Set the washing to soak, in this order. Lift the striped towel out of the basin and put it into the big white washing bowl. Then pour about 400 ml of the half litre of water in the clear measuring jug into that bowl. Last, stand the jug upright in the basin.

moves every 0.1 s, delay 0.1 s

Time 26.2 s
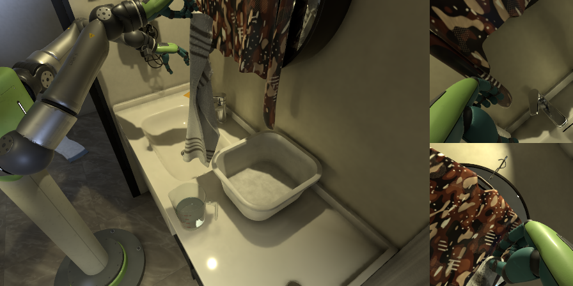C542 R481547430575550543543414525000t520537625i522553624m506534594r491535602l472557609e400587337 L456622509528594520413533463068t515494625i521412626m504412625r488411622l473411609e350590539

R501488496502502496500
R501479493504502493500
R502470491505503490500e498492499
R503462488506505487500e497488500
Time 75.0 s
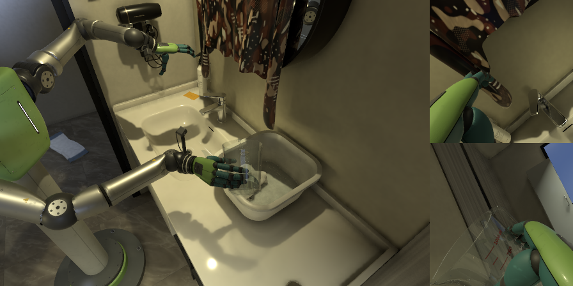C542 R510639376597518516522456413096t514487623i521610623m504606625r487604622l472599605e394642336 L456622509528594519413533463096t515536606i521370607m504370609r487369604l469375583e350590539

R472497532513493501500e495510495
R471502534511492502500e493513498
R469506536510490503500e492516499
R468508538510489502500e491516500
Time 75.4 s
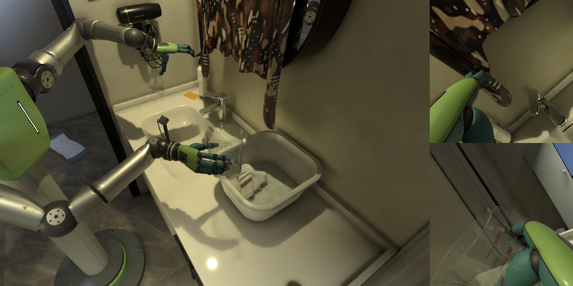C542 R496640392594518531535473410096t514487623i521610623m504606625r487604622l472599605e391647334 L456622509528594519413533463096t515536606i521370607m504370609r487369604l469375583e350590539

R468510538509489502500e491515502
R468511540509488502500e491515504 L500500497499499501500
R469511539508488502500e491515505 L499500493
R469511539508488503500e491514506 L499499486498498502500
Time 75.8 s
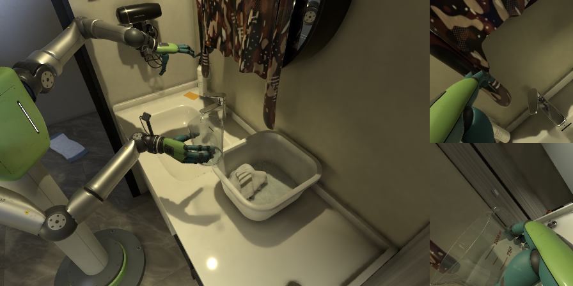C542 R482645410586515548550487415096t514487623i521610623m504606625r487604622l472599605e387654336 L456622507527594519413532462096t515536606i521370607m504370609r487369604l469375583e351587538

R470511538507488503500e492513507 L498499479497497504500
R472512538506488502500e492511509 L498498471496496505500
R474513539505488501500e493510510 L498499466495495505500
R476513541503488501500e500501510 L498501462494494506500
